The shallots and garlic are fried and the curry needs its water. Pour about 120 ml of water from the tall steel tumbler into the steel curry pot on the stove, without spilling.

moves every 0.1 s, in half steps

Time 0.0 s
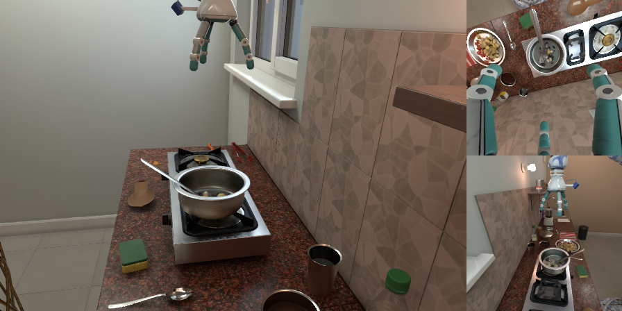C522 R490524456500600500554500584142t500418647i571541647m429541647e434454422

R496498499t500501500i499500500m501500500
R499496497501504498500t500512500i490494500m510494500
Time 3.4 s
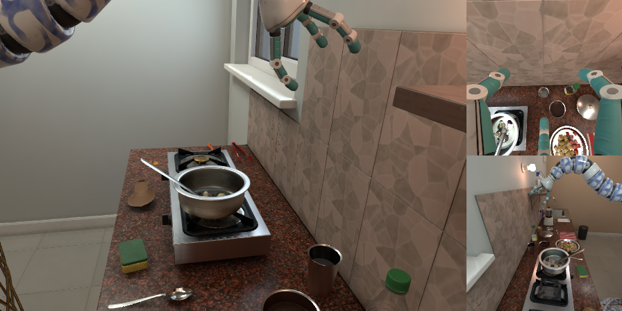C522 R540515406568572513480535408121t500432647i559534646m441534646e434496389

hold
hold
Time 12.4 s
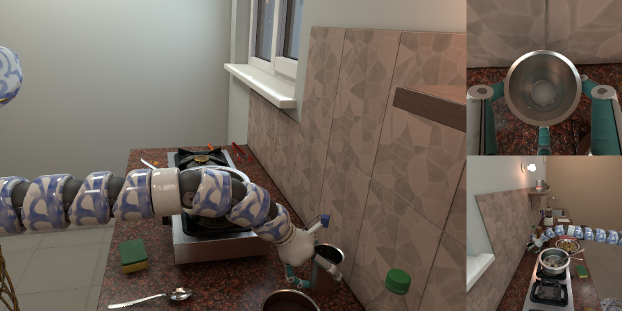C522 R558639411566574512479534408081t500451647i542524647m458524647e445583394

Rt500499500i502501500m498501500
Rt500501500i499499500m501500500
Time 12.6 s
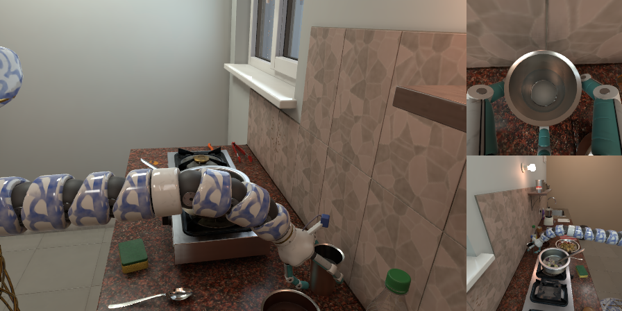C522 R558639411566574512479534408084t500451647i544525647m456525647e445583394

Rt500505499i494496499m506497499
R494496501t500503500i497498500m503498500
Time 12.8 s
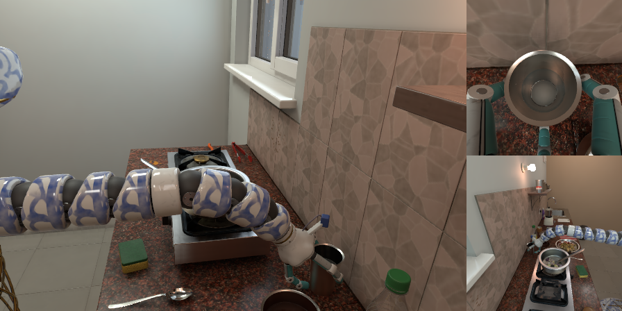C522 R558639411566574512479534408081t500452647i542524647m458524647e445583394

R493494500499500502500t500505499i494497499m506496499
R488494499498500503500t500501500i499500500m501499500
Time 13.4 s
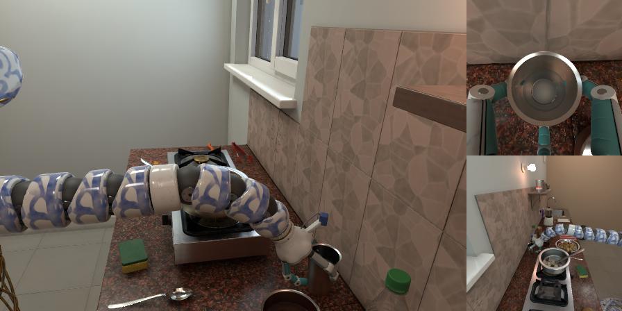C522 R555638411563577512478532408070t500456646i538523646m464520646e445582395

R477490494498500511500t500514498i483489496m516491496
R476490496497500512500t500515497i483487495m514492496
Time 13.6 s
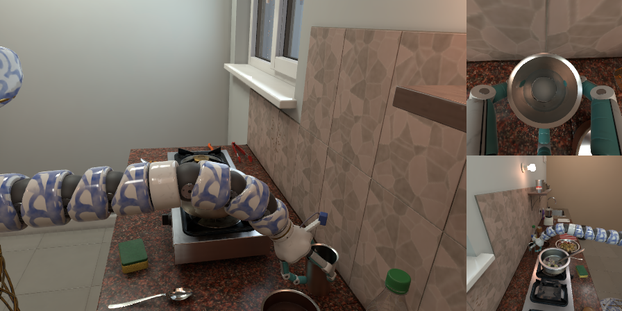C522 R554638410560579511477531408064t500457646i536523646m470517645e445580395

R476488496497500512500t500515497i482487495
R475486498498500513500t500516497i482486495m508495498
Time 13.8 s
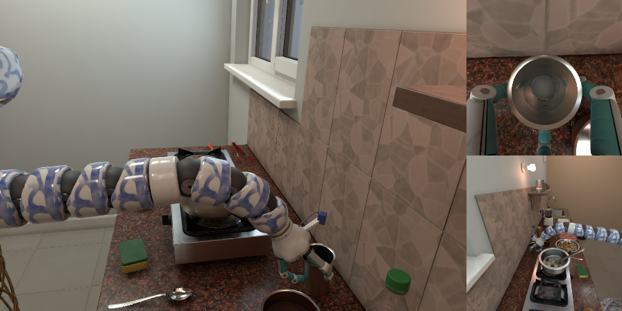C522 R552637410558581511476529407062t500457646i535523646m472517645e445577395

R473478494498500513500
R470472491497500515500i484484494m509494497
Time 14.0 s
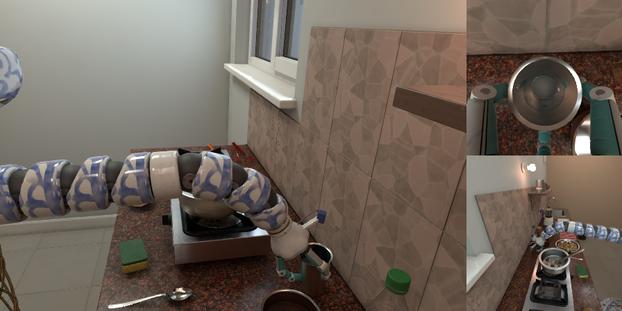C522 R550636410555583510475528407062t500458646i534524646m471517645e445574395

R464466492496500517500i485483495
R461458493498500518500i485482494
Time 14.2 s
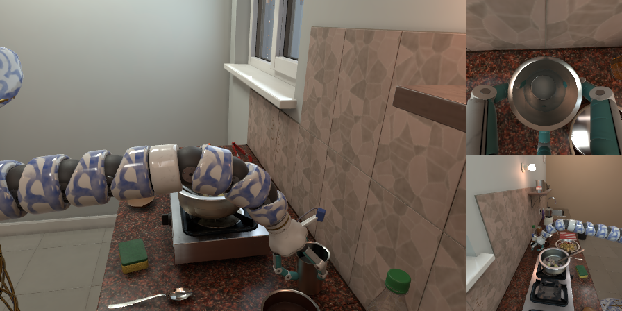C522 R548635409551585509474526407062t500458646i534524646m471517645e445571394

R462452496498500518500e508484474
R463454494496500517500i486481494e509474470
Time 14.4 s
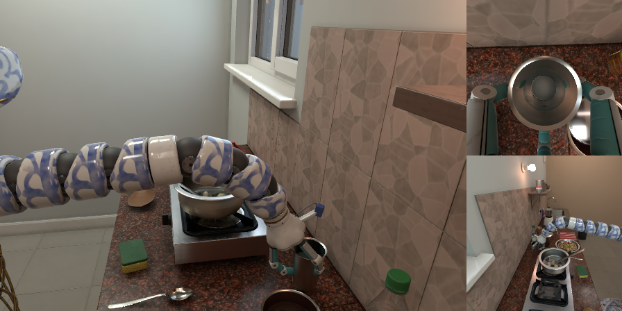C522 R545631409547588509473524407062t500458646i535523646m472517645e445567394

R467464492497500515500e505478475
R470468494498500511500e504464483
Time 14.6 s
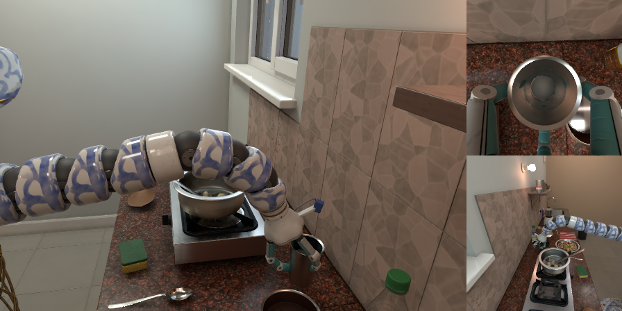C522 R543628408544590508471522407062t500458646i535522646m472517645e446567392

hold
R486488495499500504500
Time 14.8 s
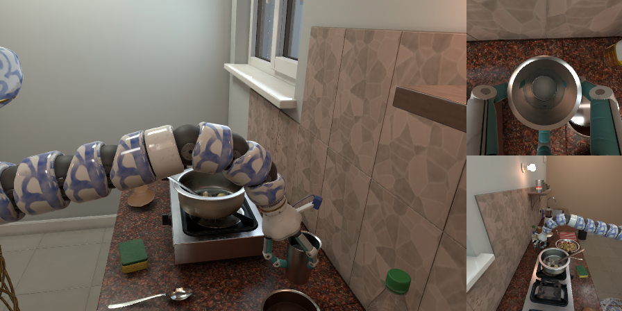C522 R541627409542590508471521407062t500458647i535522646m472517645e446565391

R492494497t500515496i486481494m508495497
hold
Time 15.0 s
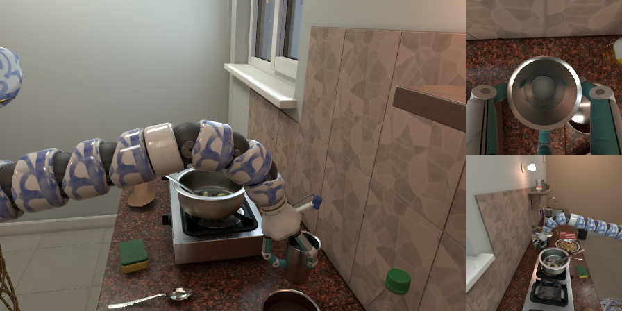C522 R541626408541591507471521407062t500457646i535522646m472517645e446563390

hold
R496496502i486481494m506495498
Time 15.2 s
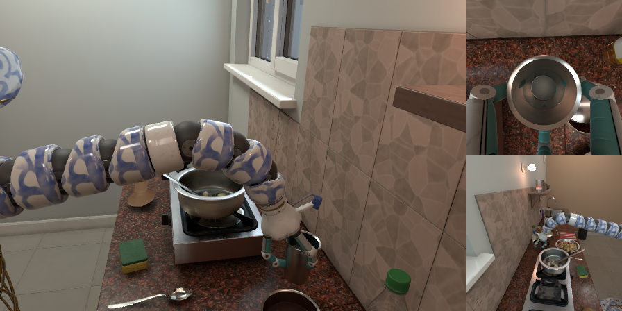C522 R540626408541591507471521407062t500457646i536521646m473516644e446562390

hold
hold
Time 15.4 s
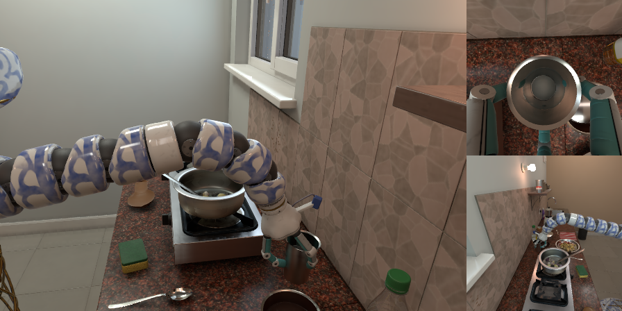C522 R540626408541591507471521407062t500457646i536521646m473516644e446562391

R496486499
R494474498i486481494m505496499
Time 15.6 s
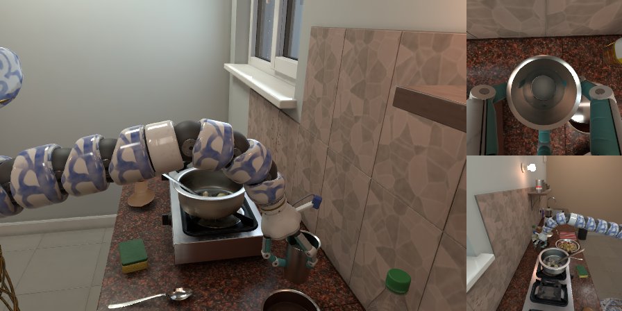C522 R540626408541591507471521407062t500457646i536521646m473516644e446562391

R490448500e496484502
R484426502
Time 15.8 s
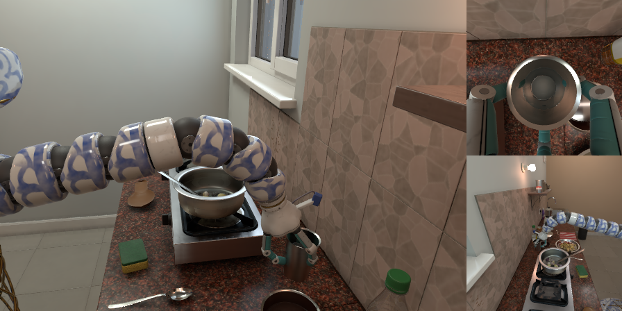C522 R540623408540591508471521407062t500457646i536521646m473516645e446560391

R476408503
R470402501500502500500
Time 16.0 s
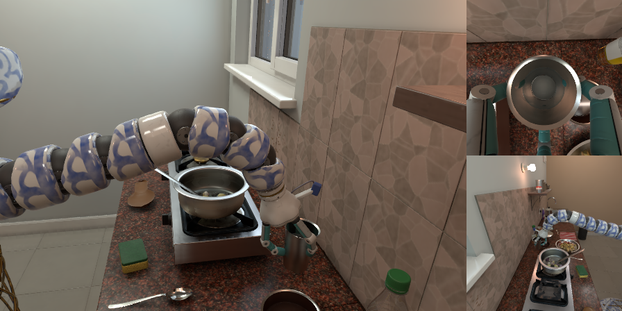C522 R539617408540591508471521407062t500457646i536521646m473516645e445561391

R464396507499504497500m504496499
R456394511501506496500
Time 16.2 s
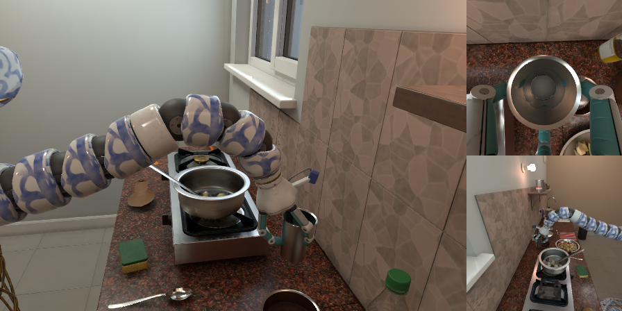C522 R536609409541591507470521407062t500457646i536521646m473516645e444560392

R449400518499508494500
R444406525495510489500
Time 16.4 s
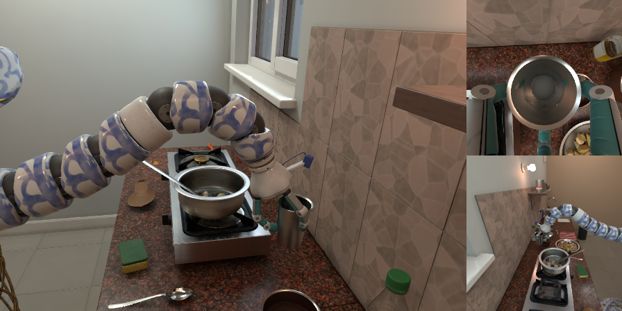C522 R533601410543590507469521407062t500457646i536521646m473516645e442561394

R441412533492514487500
R438416542485514483500
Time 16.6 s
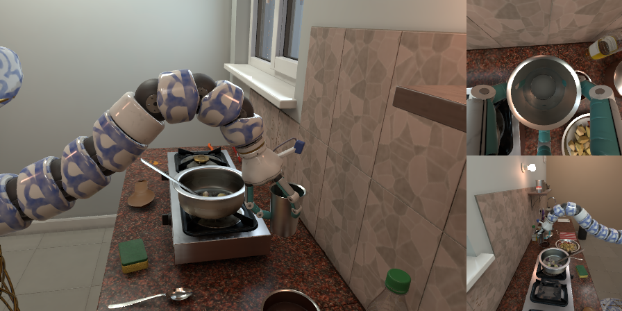C522 R529595412546589504467521408062t500457646i536521646m473516645e439562397

R432424553478516475500m503496499
R428436563470518473500
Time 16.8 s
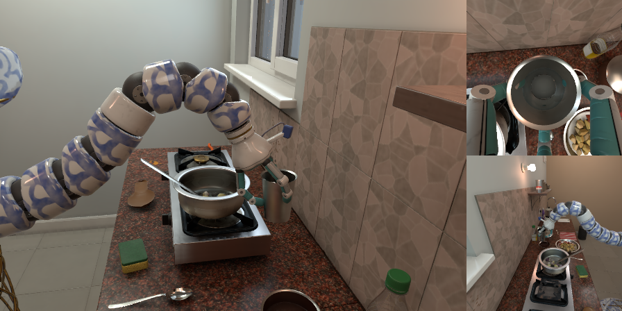C522 R524588416550586498465518408062t500457646i536521646m472516645e435564405

R427446569464518471500
R426458573461518471500
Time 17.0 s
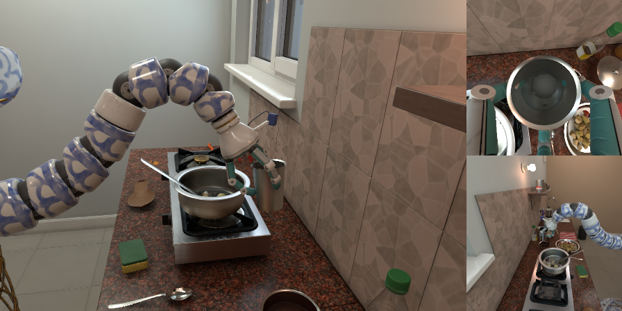C522 R519584421557581488462513409062t500457646i536521646m472516645e429567417

R424470579458516474500
R425488582455514474500
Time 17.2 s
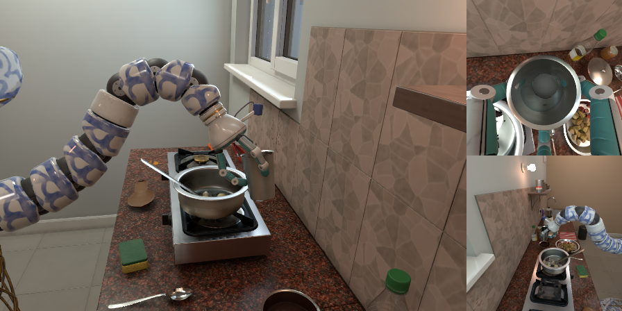C522 R514582426561576477458507409062t500457646i536521646m472516645e423571429

R422498587455512474500m502496499
R420506589455508474500t500519496i478488493m514492495
